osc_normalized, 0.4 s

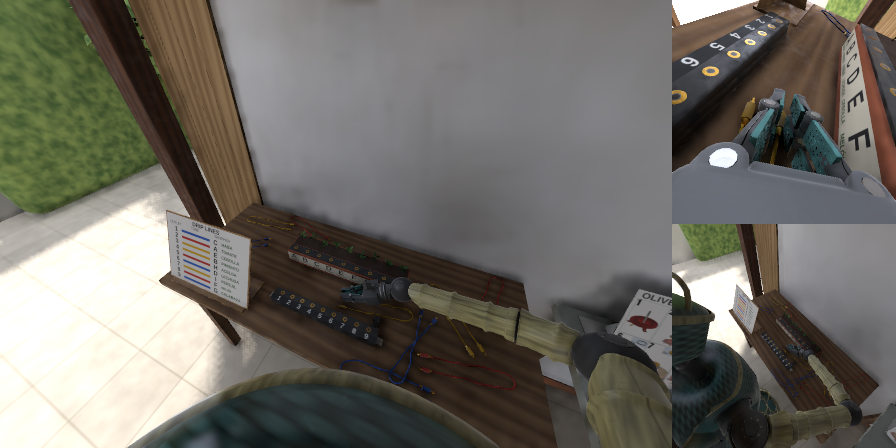R 599 184 31, -16 86 -48, 98 18 0, 12. Base. Head 23 42. Camera 128 32 859, 69 29 -66, 39 -92 0

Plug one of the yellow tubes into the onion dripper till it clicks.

[0.010, 0.032, 0.095, -0.027, -0.008, 0.014, 1.00, 0.000, 0.000, 0.000, 0.000, 0.000]
